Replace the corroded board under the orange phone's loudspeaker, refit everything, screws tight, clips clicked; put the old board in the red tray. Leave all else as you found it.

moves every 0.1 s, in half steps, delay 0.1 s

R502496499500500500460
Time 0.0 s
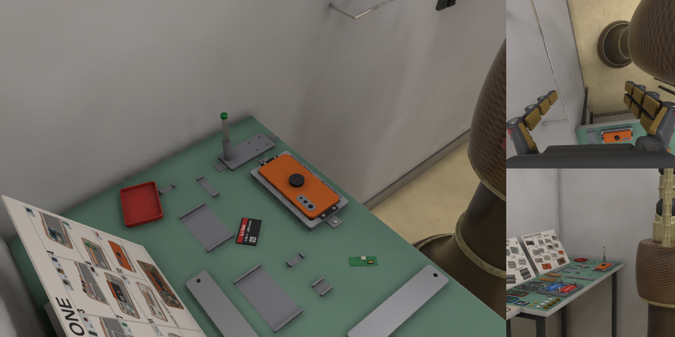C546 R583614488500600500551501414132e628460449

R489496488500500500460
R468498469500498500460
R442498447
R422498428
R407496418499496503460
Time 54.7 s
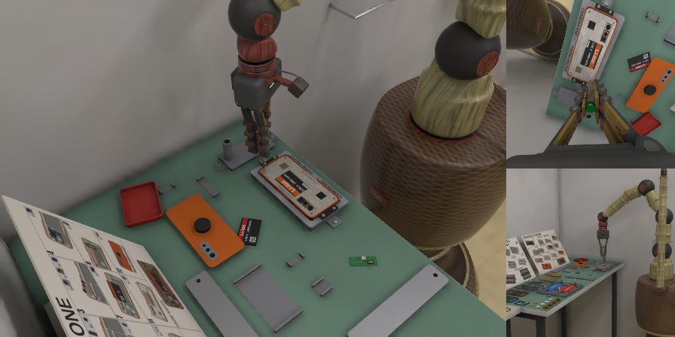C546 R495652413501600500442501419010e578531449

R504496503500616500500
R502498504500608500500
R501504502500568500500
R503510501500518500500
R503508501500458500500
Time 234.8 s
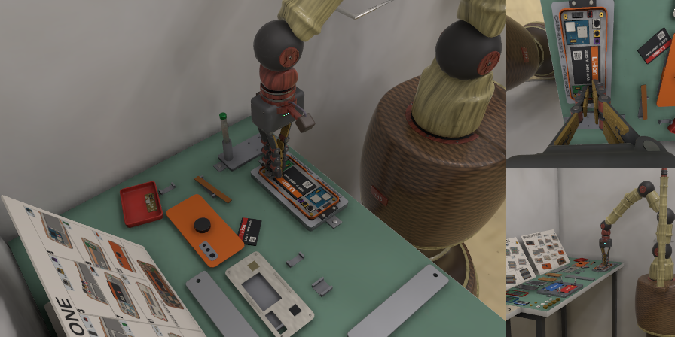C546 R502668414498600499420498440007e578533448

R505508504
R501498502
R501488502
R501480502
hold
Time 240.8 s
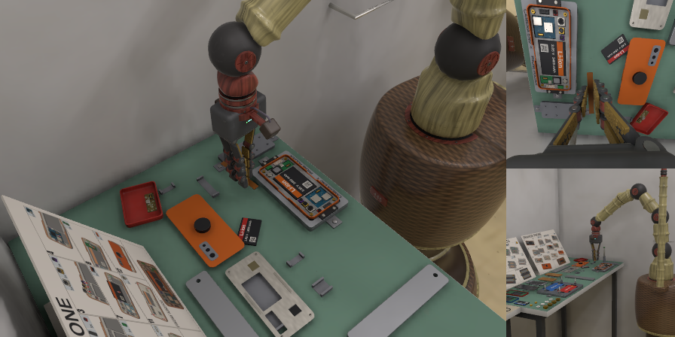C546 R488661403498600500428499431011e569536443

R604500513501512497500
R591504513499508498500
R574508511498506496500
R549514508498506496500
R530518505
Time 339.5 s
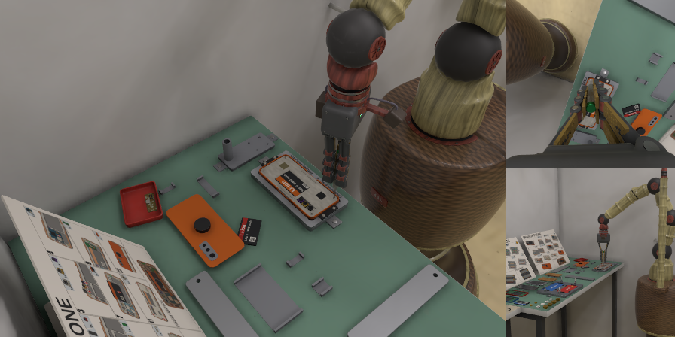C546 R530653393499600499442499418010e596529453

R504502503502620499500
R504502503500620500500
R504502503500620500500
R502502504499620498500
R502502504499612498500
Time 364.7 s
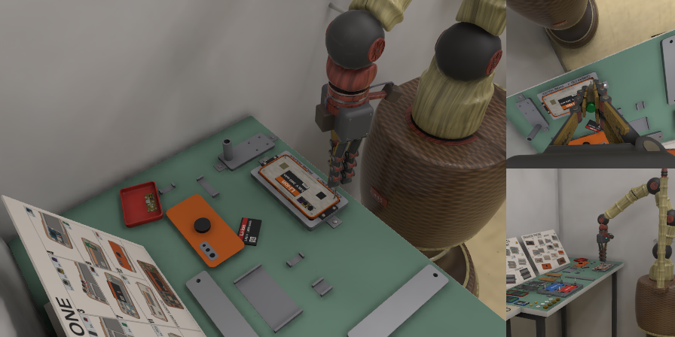C546 R530653393500600500524500403010e596529452

R503506505500582500500
R503506505502582499500
R503506505502582499500
R503506505500576500500
R503504505500548500500
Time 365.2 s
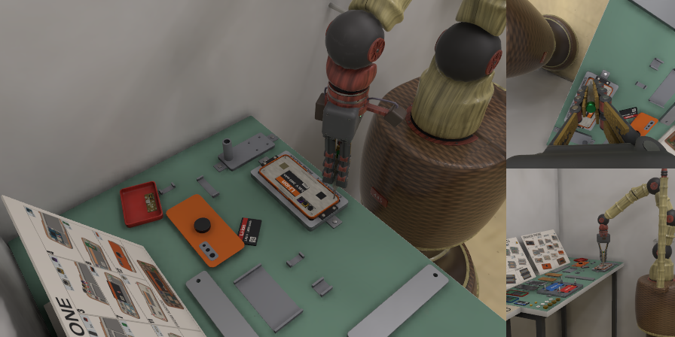C546 R530654393500600499452499412010e596529452

hold
R503504505502504499500
hold
hold
R505504504502536499500
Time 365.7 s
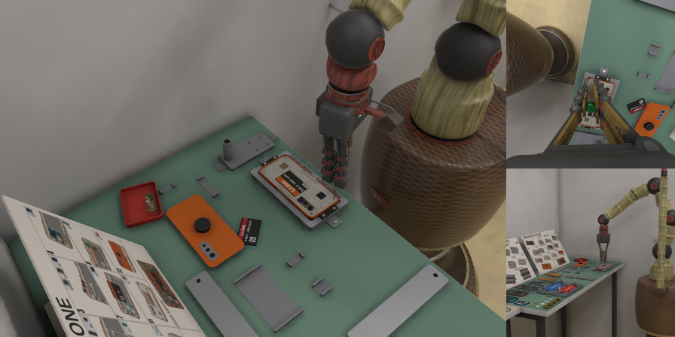C546 R530654393500600499441499420010e596529453

R505504504502566499500
R505504504502550499500
R503504505
hold
R503504505502502499500
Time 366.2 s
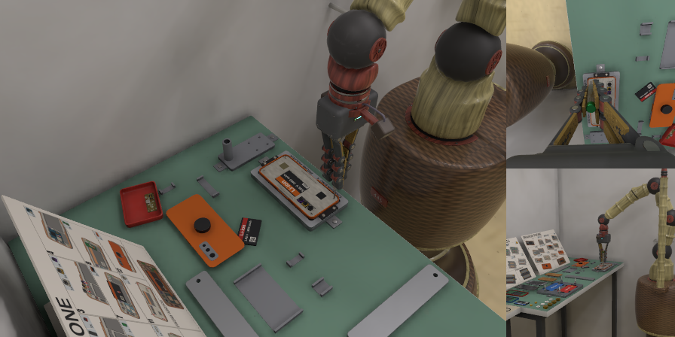C546 R530654393499600499419499442010e596529453

hold
hold
R503504505500536500500
R503504505500566500500
R503504505502550499500
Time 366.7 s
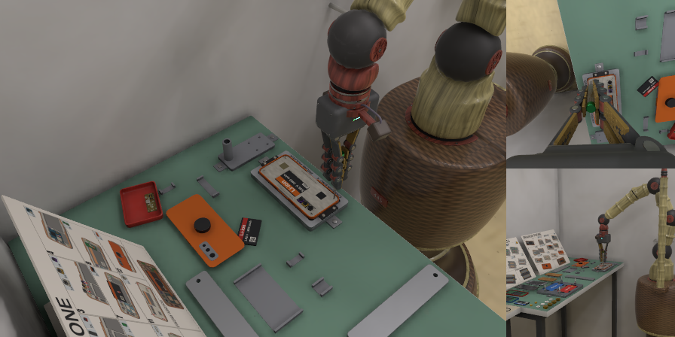C546 R530654393499600499410499456010e596529453

R503504505502520499500
hold
hold
hold
R503504505502536499500
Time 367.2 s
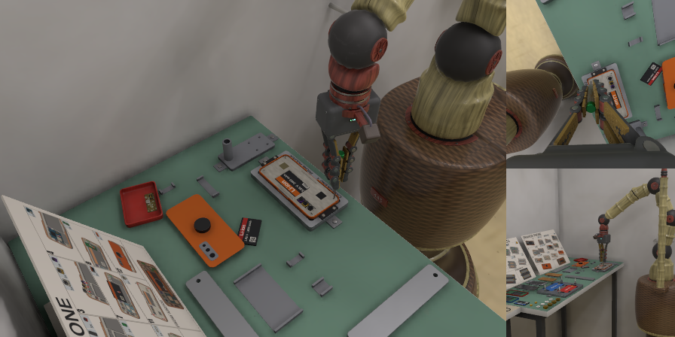C546 R530654393499600499404498470010e597529453

R502504504502564499500
R502504504502550499500
hold
R503504505
hold
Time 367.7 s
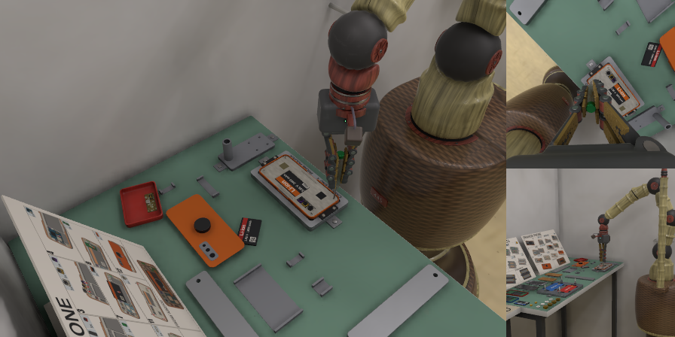C546 R530654393499600499400499501010e596529453

R503504505500508500500
R503504505502536499500
R502504504502562499500
R503504505501548497500
R503504505499520498500
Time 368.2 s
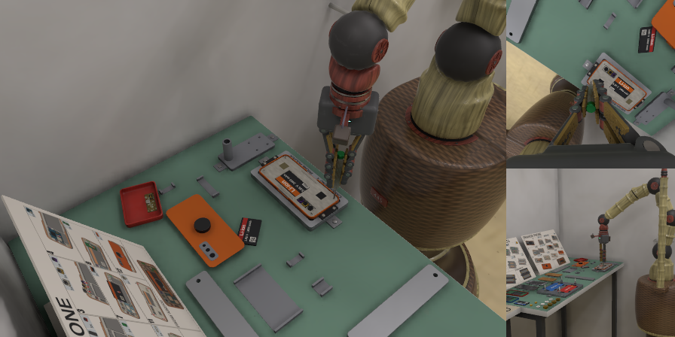C546 R530654393499600499404499528010e596529453

R503504505500506500500
hold
hold
R502504504502536499500
R502504504501566497500
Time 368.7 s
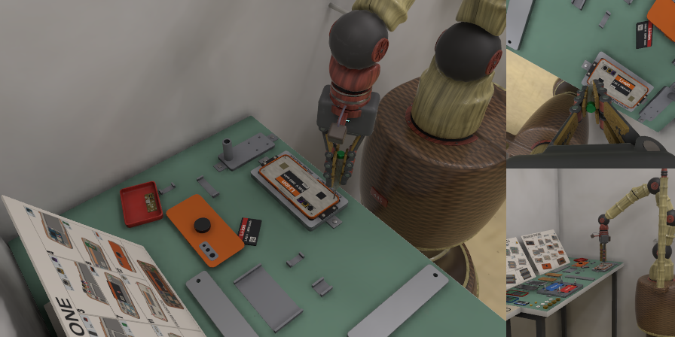C546 R530654393499600499406499534010e597529453

R503504505502550499500
R503504505500520500500
hold
hold
hold
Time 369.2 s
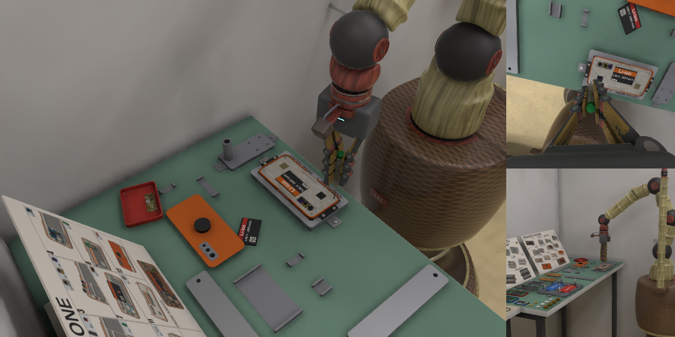C546 R530654393498600499419499559010e597529453

hold
hold
R503502505
R502496504502496499500
R501488502502492499500
R501480502502492499500
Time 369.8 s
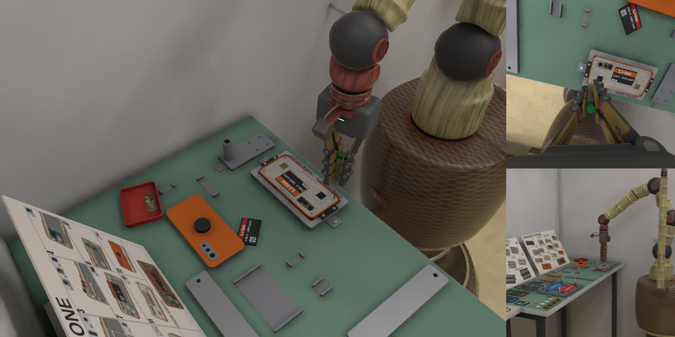C546 R530654393499600499418499558010e597529453

R499476503500490500500
R496484500499452498500
R488492495499410498500
R485496492500388500500
R485496492500384500500
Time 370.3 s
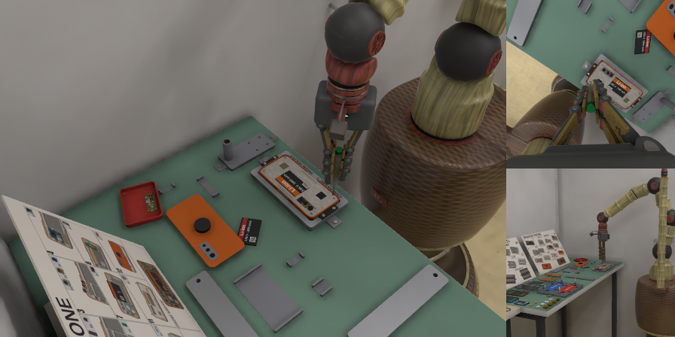C546 R528650392500600499401500514010e596528453

R487496493500384500500
R487496493498386501500
R486496491498386501500
R486498491500384500500
R486498491500384500500
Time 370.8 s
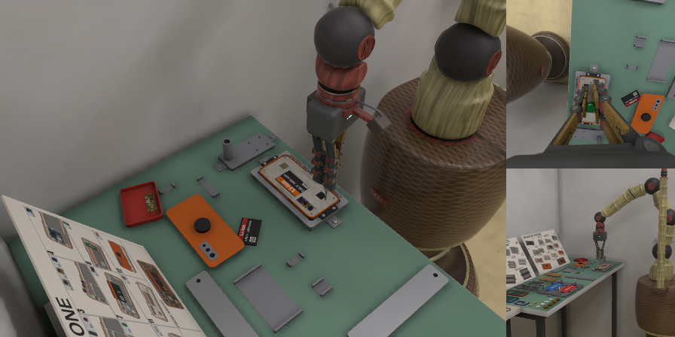C546 R525650389500600499440499420010e593529450

R485496492498384501500
R485496492498384501500
R486496491500384500500
R486496491500384500500
R486496491500384500500
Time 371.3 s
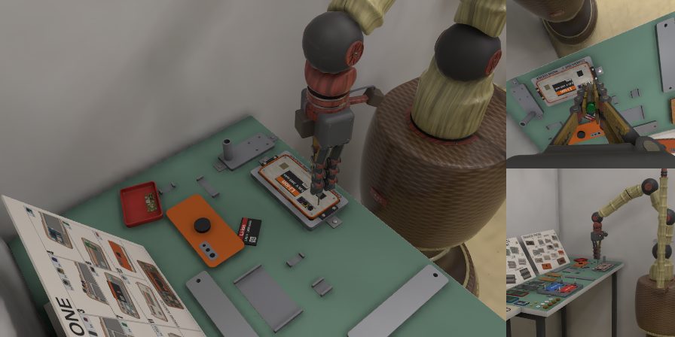C546 R520650386500600500542500409010e589530447

R487496493500384500500
R487496493498392501500
R494496497498432501500
R498498501
hold
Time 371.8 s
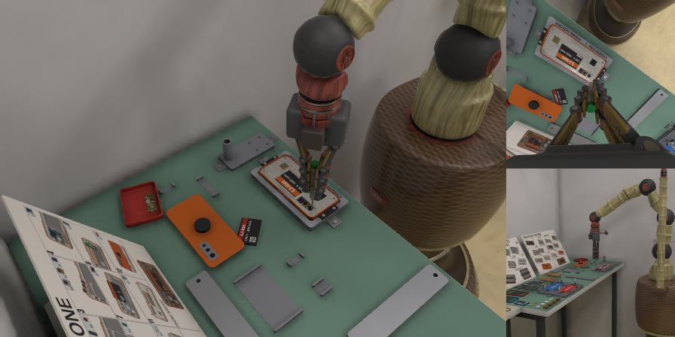C546 R517650384500600500596500471010e587530444

R501496502500500500500
R501496502
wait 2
R502512504
R502524504
R502522504
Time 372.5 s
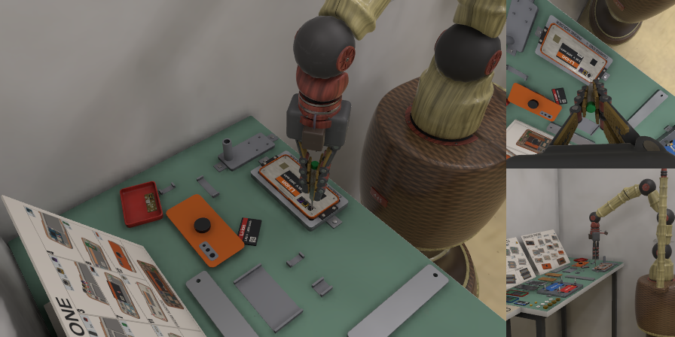C546 R518651384500600500596500471010e586531444

R502508504500504500500
R503504505498528501500
R503502505500554500500
R503502505500568500500
R503502505502566499500
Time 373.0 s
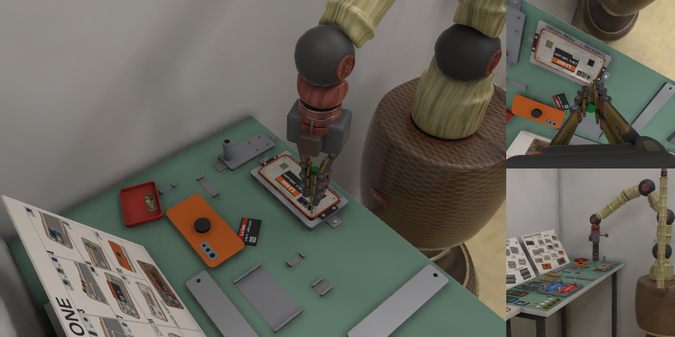C546 R518654384499600499588500453010e586531444

R503502505502544499500
hold
hold
hold
hold
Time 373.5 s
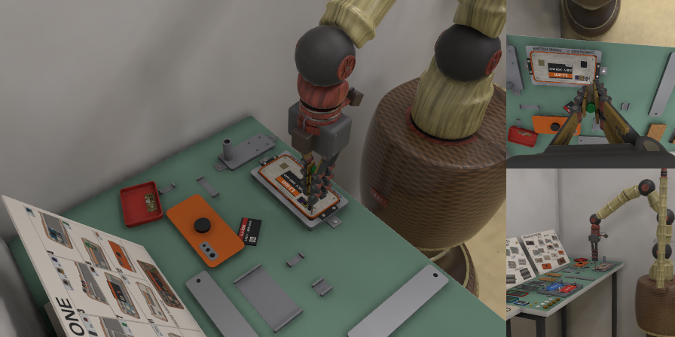C546 R518654384499600500569500428010e586531444

R503504505499528498500
R503504505499550498500
R503504505502538499500
R502504504502516499500
hold
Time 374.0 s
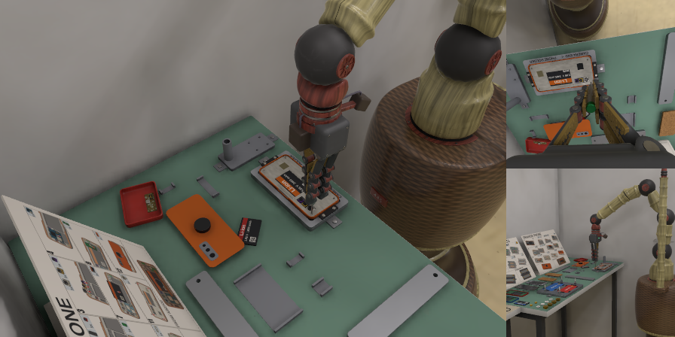C546 R518654384499600499551500414010e586531444

hold
R502496504500496500500
R501490502502490499500
R501480502502492499500
R501476506500490500500
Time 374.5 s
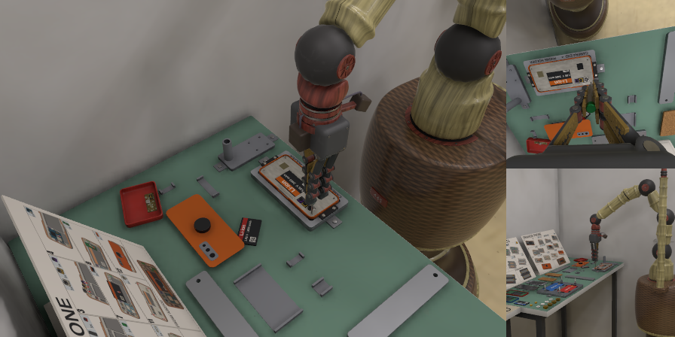C546 R518653384500600500552500415010e586531444

R495482525498460501500
R488492547500422500500
R483496559500402500500
R483496561500394500500
R483496563500392500500
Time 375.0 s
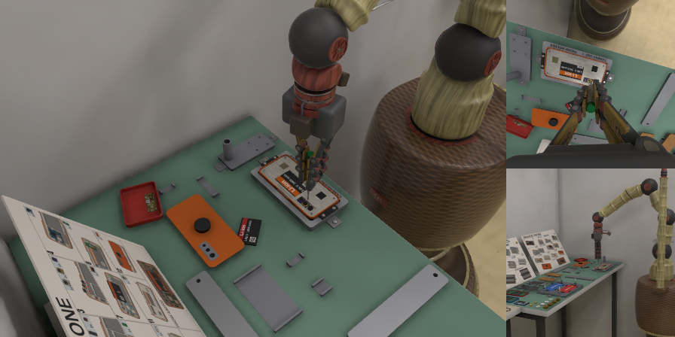C546 R516651392500600499587500450010e588530448

R483496563501392502500
R483496563501390502500
R484496565503390501500
R483496563503392501500
R483496563501392502500
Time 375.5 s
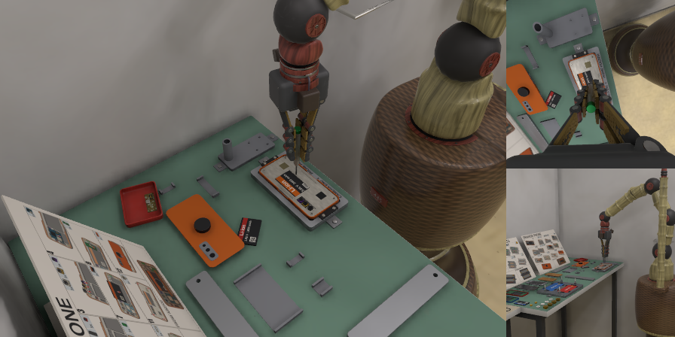C546 R511650408500600499588500547010e590529453

R484498560501396502500
R488498554501406502500
R494498535500440500500
hold
R501496502
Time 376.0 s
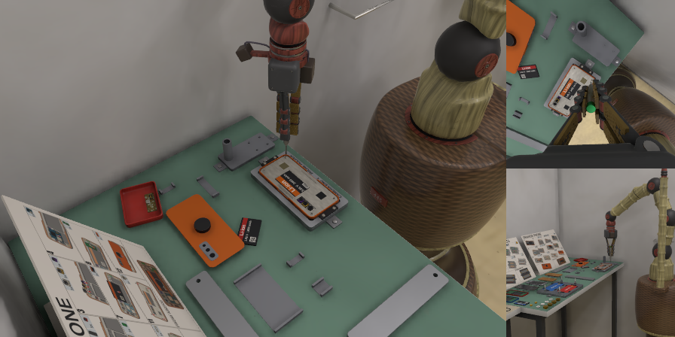C546 R507650422499600499524501597010e592529456

R502496499503500501500
hold
hold
hold
R501504502
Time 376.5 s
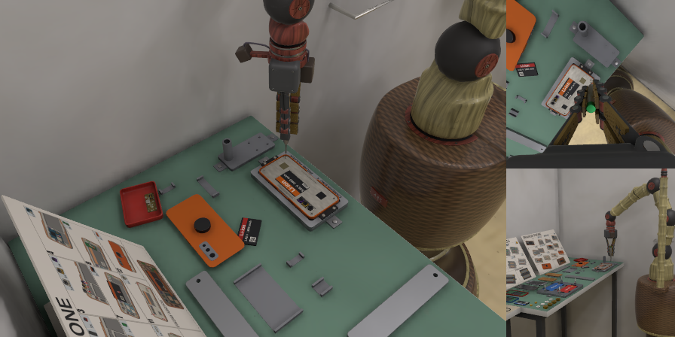C546 R507650422499600500523500597010e592529456

R501510502498500501500
R501514502
R504514503498508501500
R504508503500546500500
R501504502500588500500
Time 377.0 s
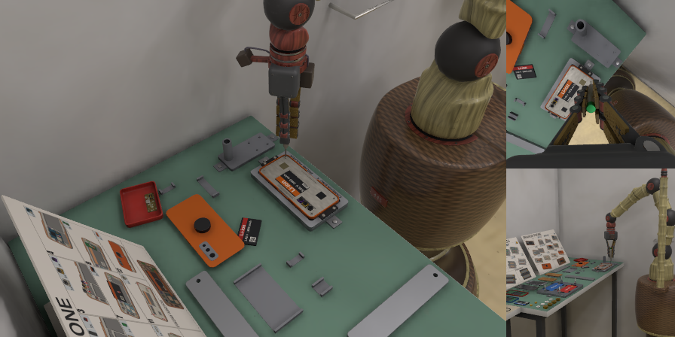C546 R507653422499600500529501596010e591529455

R501504502499608498500
R501504502499612498500
R501504502499614498500
R502504504500614500500
R502504504500614500500
